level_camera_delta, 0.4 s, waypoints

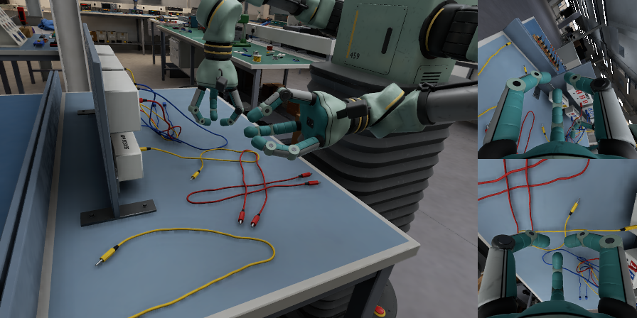R -37 256 676, 0 100 -1, -94 0 35, 26, tips 0 -21 133, 18 10 133, -18 11 133. L 40 168 431, -95 10 -29, -10 -99 -3, 25, tips 0 21 147, 18 -10 146, -18 -10 146. Base. Camera 384, 4 46 89, 100 -8 0

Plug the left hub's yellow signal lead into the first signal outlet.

R455591468500494500501i500500500m499501500 L500500500500500500499i500500500m500500500
